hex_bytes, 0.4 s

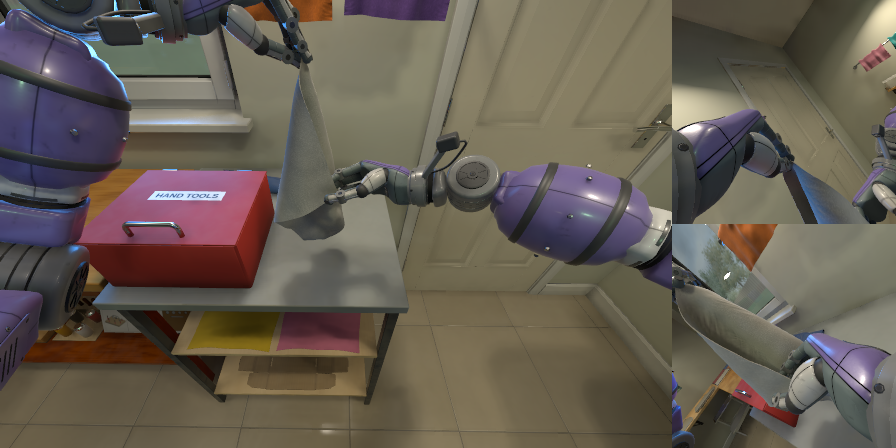R -11 255 364, -93 24 -29, -27 12 96, 18, tips 15 29 124, 21 63 125, 4 62 125, -12 62 122. L -50 61 405, 60 70 37, -60 71 -37, 0, tips 14 -43 124, 22 -51 126, 2 -47 125, -13 -47 122. Base. Head 0 42. Camera 1343, 0 67 74, 100 0 0

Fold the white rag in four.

800800800800800800F1B8028488018007B18028007B18018007B1801800800800800800800FFF800800800800800800800800800800800800800800800800800
